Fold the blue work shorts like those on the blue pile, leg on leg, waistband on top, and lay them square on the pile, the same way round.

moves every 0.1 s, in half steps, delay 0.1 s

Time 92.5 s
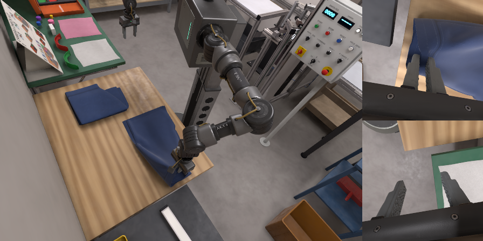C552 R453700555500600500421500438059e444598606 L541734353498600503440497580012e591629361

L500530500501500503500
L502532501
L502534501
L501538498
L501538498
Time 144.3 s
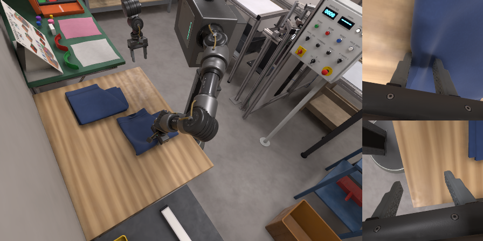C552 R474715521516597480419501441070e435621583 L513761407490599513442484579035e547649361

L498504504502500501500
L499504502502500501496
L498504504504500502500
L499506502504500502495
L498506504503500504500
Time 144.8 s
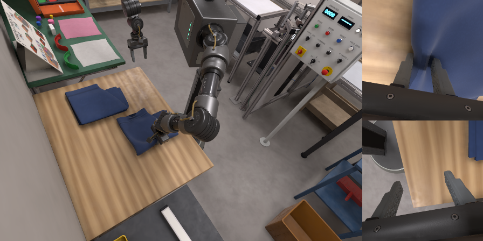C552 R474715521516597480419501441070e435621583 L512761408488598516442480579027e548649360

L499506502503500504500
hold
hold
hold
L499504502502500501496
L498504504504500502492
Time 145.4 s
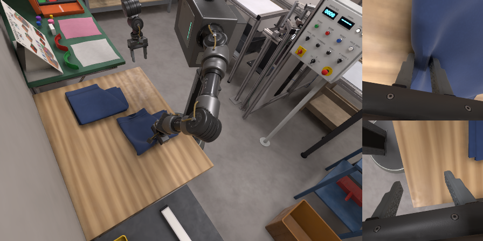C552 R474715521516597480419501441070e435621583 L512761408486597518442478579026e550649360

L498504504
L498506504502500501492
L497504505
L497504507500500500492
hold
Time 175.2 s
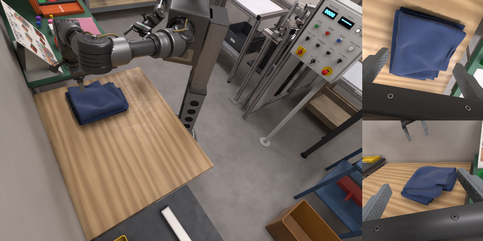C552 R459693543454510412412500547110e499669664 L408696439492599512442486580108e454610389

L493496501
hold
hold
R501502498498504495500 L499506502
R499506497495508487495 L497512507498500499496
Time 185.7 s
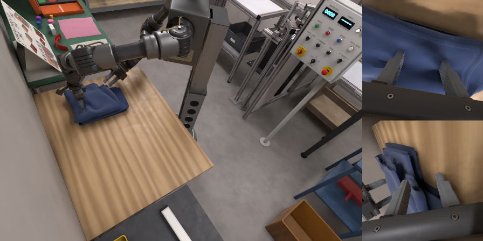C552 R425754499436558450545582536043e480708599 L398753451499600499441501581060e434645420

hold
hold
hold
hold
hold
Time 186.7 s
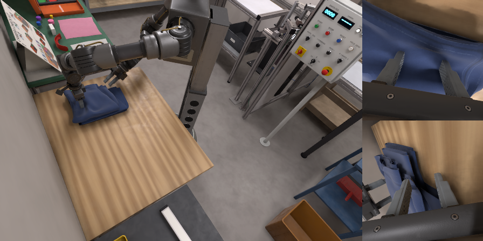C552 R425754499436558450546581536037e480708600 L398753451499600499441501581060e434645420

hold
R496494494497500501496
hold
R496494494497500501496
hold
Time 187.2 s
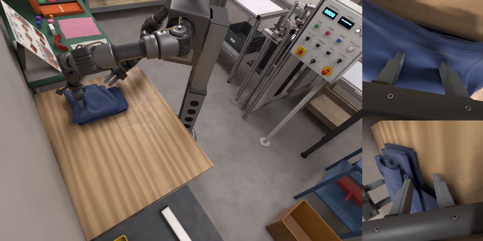C552 R425754499436558450546581536031e480708600 L398752451499600499441501581060e434645420

R495494491497500501496
hold
R495494491496500503496
hold
R495494491496500503496
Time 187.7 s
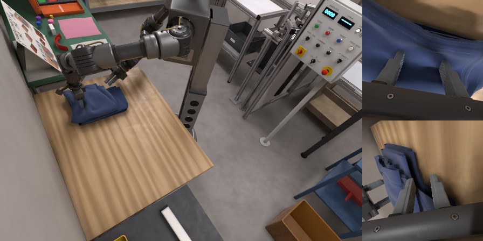C552 R425755499436558450546581536026e480708600 L398752451499600499441500581059e434645420

hold
R495494491497500501496
hold
R495494491495500502496
R495492491495500502500
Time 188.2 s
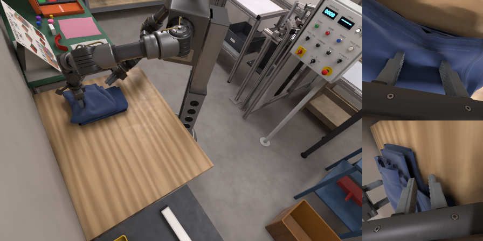C552 R425755499436558450546581536018e480708600 L398752451499600499441500580060e434644420

R495492491496500503496
hold
hold
hold
hold
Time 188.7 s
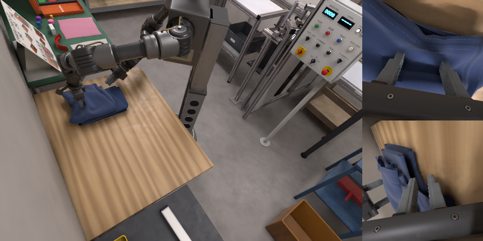C552 R425755499436558450546581537018e480708600 L398752451498600499441500580060e435644420

hold
hold
hold
hold
hold
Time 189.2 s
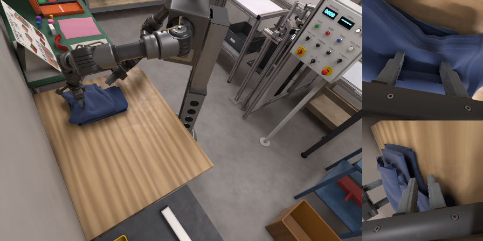C552 R425755499436558450545581537018e480708600 L398752451498600499441500580059e435644420

hold
R503494499497500501510
R512492508497500501506
R525492518e509498524
R531490523497500501505e511498529 L509510504
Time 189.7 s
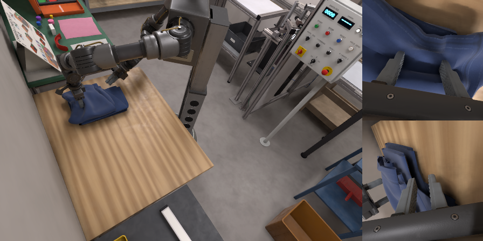C552 R428753501436558450545582536024e481708602 L398752451499600500441500581059e435644420

R526490521 L505498503
R517490515500500500504 L505486503501500498503
R515484511 L504472502
R516482512500500500503 L502462501500500500504
R520480514 L502454501
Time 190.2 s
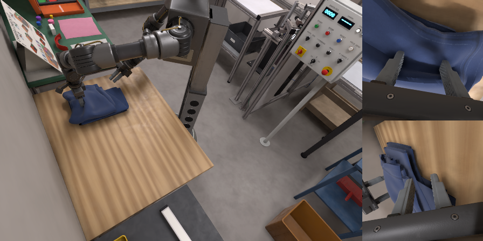C552 R433750505436558450545582536031e483708607 L398747452499600500441500581064e435641418

R519478516500500500503 L501450503
R519476516 L499448502
R519478516 L500450500501500498504e499462493
R519478516 L501450498
R520478514500500500505 L501452498
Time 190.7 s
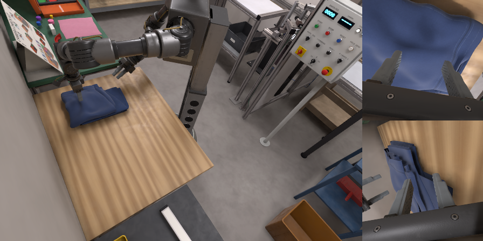C552 R438744509436558450545582536034e485708611 L399735452500600500441500581068e435632415

R517478515 L500454500
R516480514 L501458503
R514482513 L502462501
R514486509 L500468500500500500503
R508492506 L500480500
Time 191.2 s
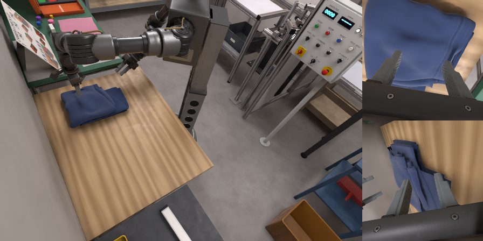C552 R442739512436558450545582536039e487708614 L399724452500600500441500581071e436626413

hold
hold
hold
hold
hold
L499490493500500500503
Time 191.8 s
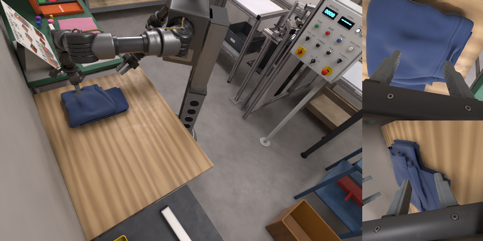C552 R442739512436558450545582536039e487708614 L399723452500600500441500581071e436625413

L495480487502500501508
L493472481503500504500
L494468480503500504513
L493464477505500504500
L491462476505500503519
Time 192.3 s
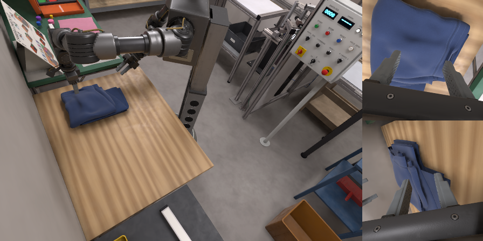C552 R442739512436558450545582536039e487708614 L397717448498600502441497581075e439621408

L492460474505500503500
L490458473505500503506
L490458473505500504500e516474479
L490458473505500504506e519470478
L491458476e518474480
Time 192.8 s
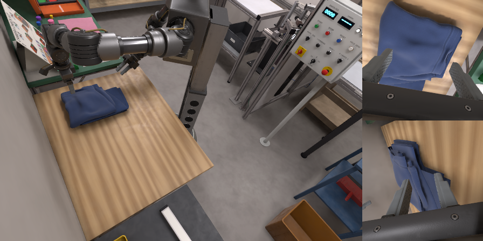C552 R442739512436558450545582536039e487707614 L395707442495600506441492581101e444615401

R500500500 L492460474504500502505e518482480
L490464478504500502500e518482480
L492468479505500503503
L493470481
L494474484503500504500
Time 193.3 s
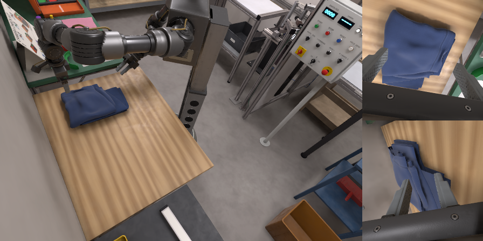C552 R442739512436558450545582536039e487708614 L392697435492599511442487580110e448611397

L497484492
hold
hold
L500500500
hold
B500500503
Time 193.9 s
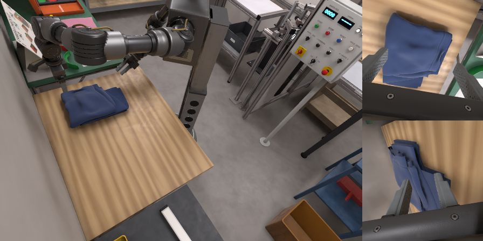C552 R442739512436558450545582536039e487708614 L392695434491599511442486580110e449610396

B500500513
B500500529
L502500496 B500500544
R503500495 L503500493 B500500556
B500500565
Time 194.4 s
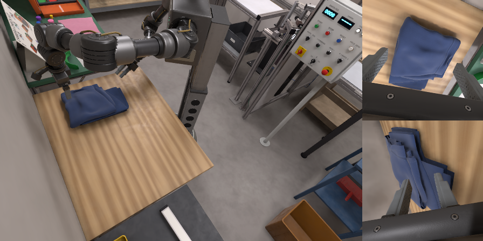C552 R444739498443558441540582542039e476708607 L405695414490599510431486571110e463610386

L504500497 B500500572
R500498500 B500500575
B500500575
L500500500 B500500572
B500500565
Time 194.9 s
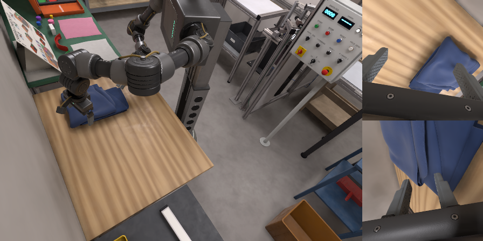C552 R452739472461558428527582551039e455708586 L437695381487599507415486551110e501610369

B500500556
L498498504 B500500544
R498500504498500499500 B500500529
B500500514
L494500504
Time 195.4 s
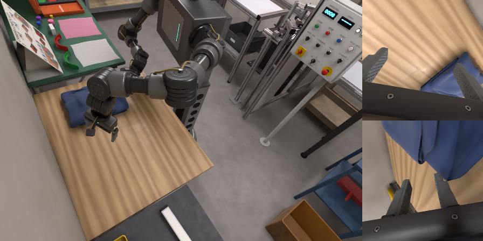C552 R458739462469557424522582553039e446708574 L454695370486599505410485541110e522610365

hold
R499500502
hold
hold
hold
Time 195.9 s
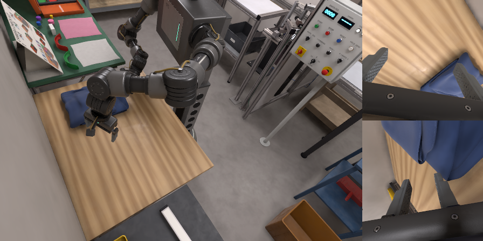C552 R458739463469557424522582553039e446708574 L453695370487599505410486541110e521610365

hold
R498496504503498504503 L490500511500504500500
R497492505508496506500 L484502519497506501497
R496488505510496507500 L479504526497508501500
R494488504511496510500 L478504527497508501500
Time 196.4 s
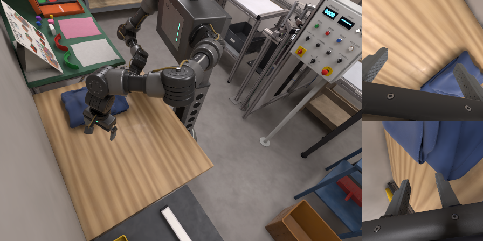C552 R457737463469559426518580557042e445707573 L451696373487599505411486544107e519610366

R494488504513494510500 L477504531497510501500
R496488503513494510503 L477506531497510501495
R496486503513494510500 L474508532497512501500
R495486502513494510500 L474508532497512501500
R493486501515494511500 L473510534497512501500
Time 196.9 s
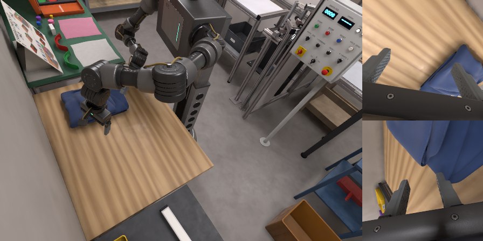C552 R456734464467565432507574567045e442705569 L444698382486599503416487553102e512611369

R493488501516492512500 L473512534497512501495
R493488501516492512500 L470514535496514503500
R491490500516492512504 L470514535496514503497
R492490498516494514500 L472516536497514501500
R492492498517494515506 L472516536497514501497
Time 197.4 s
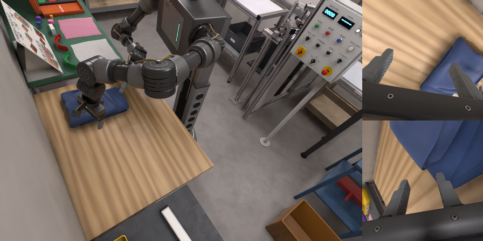C552 R454731464463570439494564577051e436700561 L437701391486599503424487563091e504612374

R488492497517492515500 L470518535496514503500
R495496497518492513500 L470520535496514503497e467504524
R494496499518492513500 L472520536496514503500
R490496498518490513503 L470520535496514503497
R492502494520488509500 L471524533497516501500
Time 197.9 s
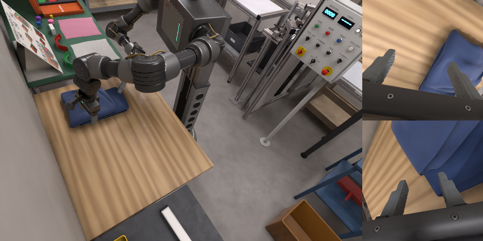C552 R452730464460574447482551584054e434698556 L430706399484599502431488572085e495614380

R493502492519488507500 L471524533497516501497
R493504492520488505500 L474524532495514502500
R492502489520486505503 L474522532495514502497
R493504488520486505500 L475524530496512503500
R492504485518486504500 L476526528496508503497
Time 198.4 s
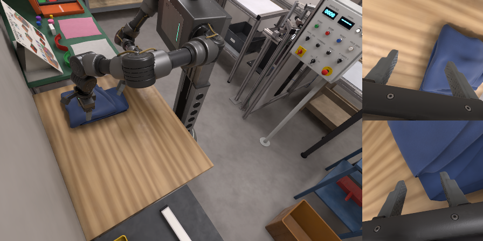C552 R450731461462581456470534589057e447708554 L423712407483599500441490580079e487618387

R491504482518488504500 L476528524496504505500
R492504479520488505500 L475530526496502505500
R494506480520488505500 L478530523496500505500
R492506479518488504504 L478532523496498505495
R492508479516488503500 L479534521496498505500
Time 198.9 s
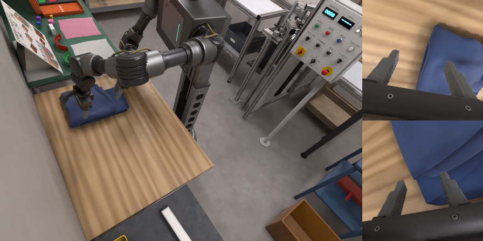C552 R448733456464587467458517589060e454710545 L416721413479598497443491581071e481624393

R492508479515488505500 L480534519496500503500
R492508479515488505500 L481532517496500503500
R492508479515490505500 L482532516496500503497
R493508477514490502500 L482532516496500505500
R492508479514490502500 L484532515496500505500
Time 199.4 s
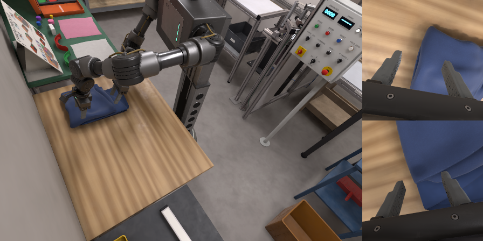C552 R446735451463589474450504586061e458709537 L412728417477597494443492582068e477631399

R494508480514490502503 L487532514496500503500
R496508480512492503500 L488530512496498503496
R495508482510492502500 L486526511
R496508485510492502500 L489524510496500503500
R496506489 L493514506
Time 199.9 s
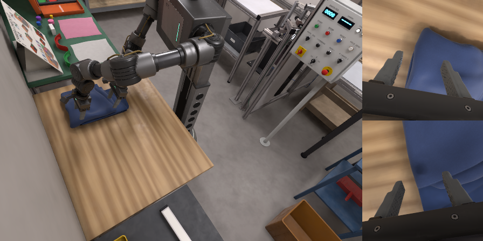C552 R444737446463591481443494582064e460707530 L409736420475596491443493582064e474637405

hold
L500500500
hold
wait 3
R498504499 L500506500
R496510498 L500512500
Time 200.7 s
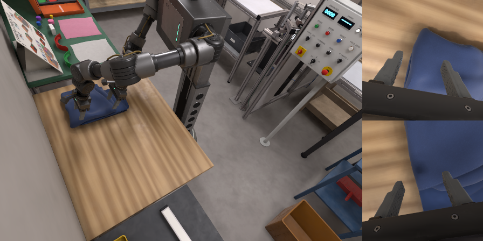C552 R444738445463591482443493582064e460707529 L408737421475596491443493582064e474638405

R495516496 L498518499
R495518496502500501497 L498518499500500500497
R495518496 L498520499
R495520496 L497522501
R497522496 L497524501502500501500
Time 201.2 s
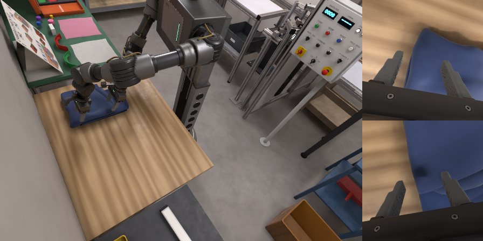C552 R443742444463591483443492582061e462707529 L408742420475596491443493582061e473642407

R497522496499500502497 L499524502502500501497
R496522498 L501524498
R498522499 L500526500
R500522500 L500524500
R500522500 L499522502e497510512
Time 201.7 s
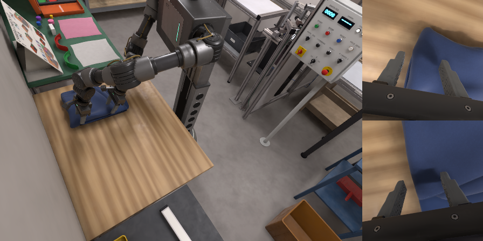C552 R442747444462591483443492582058e464708529 L408748420475596492443492582058e473647409

R500522500 L500522500
R500518500 L500520500
R500516500 L500518500
R500514500 L500514500
R500510500 L500510500
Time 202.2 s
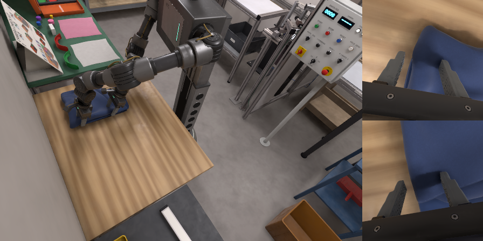C552 R442752443462591483443492582058e465709530 L407753421475596492443492582058e473649411

hold
hold
R499506502501500498497 L500506500
L500504500500500500495
R496506503501502498495 L499504502
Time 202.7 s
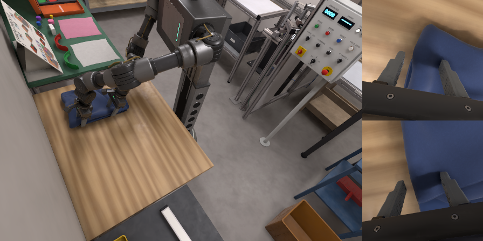C552 R442752444462591483443491581055e465709530 L408753421474596492443491582058e473649411

R496506503500502500495 L498506504500500500492
R496506503 L498506504
R499506502501500498496 L499506502501500498497
R498506504501500498500
R497506501501500498497 L499506502500500500497
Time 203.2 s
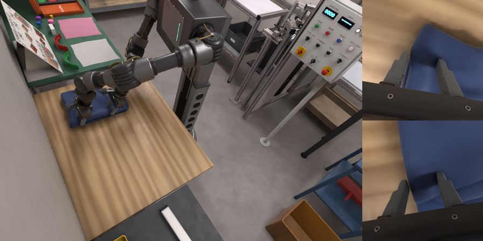C552 R441752444461591484443490582047e464709530 L407753422474596493443491582047e473650411

R496506503500500500500
R496506503500500500496 L499506502500500500497
L497506501
R496506503501500498497 L497506501503500499496
R498506504503500499500 L498506504
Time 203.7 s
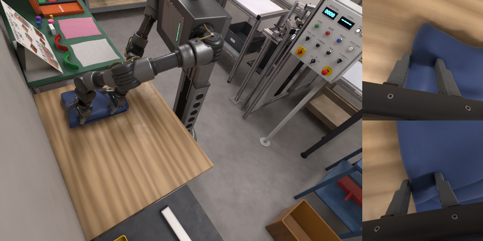C552 R441752445461591485443489582038e464709530 L406753422473596494443489581038e473650411

R498506504502500501496 L499506502502500501497
R496506505502500501500
R496506505502500501497 L499506502502500501497
R496506505 L498506504
R496506505503500499496 L498506504502500501496
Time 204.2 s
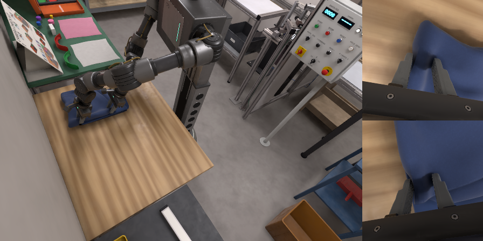C552 R441752446459590486443487581032e463708530 L406753423472596495443487581032e473650410

R496506505503500499500 L498506504
R496506505504500502497 L498506504502500501496
R495506506 L497506505
R495506506504500502496 L496506505504500502497
R495506506504502502500
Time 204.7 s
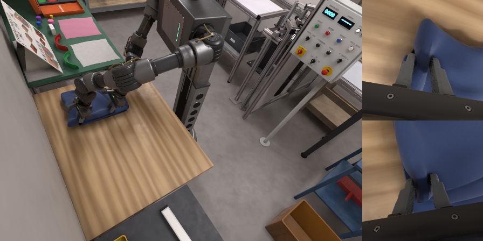C552 R440752446459590487443486581024e462708530 L406753423471595496443486581024e474650410

R492506507505502503495 L497506505504500502495
L497506507504500502500
R493508510505500503492 L495506506505500503492
R493506510 L494504508
R490506511504500502494 L495504506504502502494
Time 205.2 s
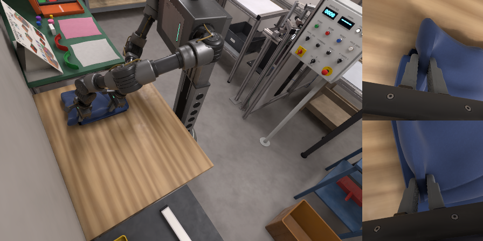C552 R440752447456589490444482581015e461707529 L405752424469595499443482580015e475651408

R491504509 L495504506
R493504506503502499495 L496506505500500500495
hold
R496504505503500499496 L498506504
R496502505 L499502502
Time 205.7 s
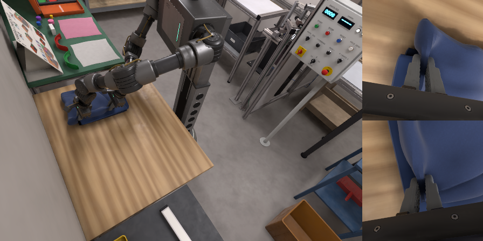C552 R439752448456590491444481581011e460707530 L404752425468595500443481580010e475650408

R496498505 L499498502501502498496
R496492503500502500500 L499492502
R496488503 L499488502500500500500
R499490502 L498490499
L500496500500500500497
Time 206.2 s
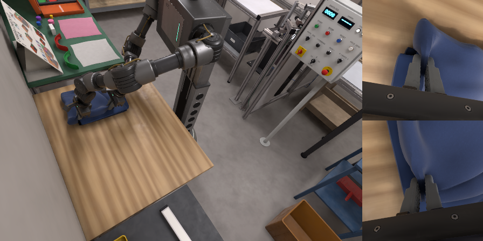C552 R439750448456590491444481581011e459707530 L404750425468595500444481580009e475649407

L500498500500500500497
L500500500500500500497
L500500500500500500497
L500500500500500500497
L500500500500500500497
L500500500500500500497
L500500500500500500497
Re504506506 L500500500500500500497
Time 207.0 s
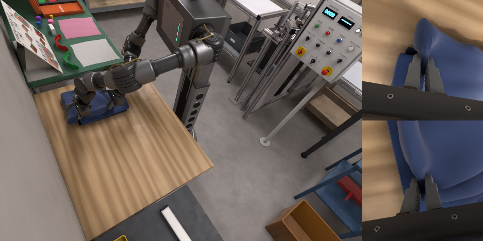C552 R439750448456590491444481581011e459706530 L404750425468595500444481580009e475649407

L500500500500500500497
hold
R499500502e507500494
Re508498488 L500500500500500500497
L500500500500500500497
